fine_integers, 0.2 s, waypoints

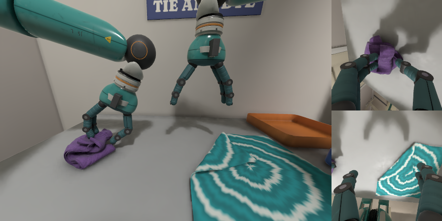R 499 -56 145, 1 1 -100, 18 -98 -1, 126, tips 0 -75 145, 12 74 146, -12 74 146. L 448 206 51, -10 47 -88, 17 -86 -48, 38, tips 0 28 146, 12 -27 146, -12 -27 147. Base. Head 6 17. Camera 195 10 205, 95 10 -29, 10 -99 0
49950,-5583,14547,-31191,-2852,-240,12610,0,-7527,14531,1152,7437,14621,-1152,7384,14645,44805,20596,5070,-26360,-2526,713,3766,0,2792,14564,1152,-2670,14648,-1151,-2698,14683,0,0,0,1018,2980

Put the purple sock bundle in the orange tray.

49954,-5601,14539,-31123,-2845,-154,12584,0,-7588,14517,1152,7429,14627,-1151,7374,14653,45261,18097,5953,-26438,-2531,733,3978,0,2900,14566,1151,-2762,14643,-1151,-2818,14699,-22,33,0,1018,2980
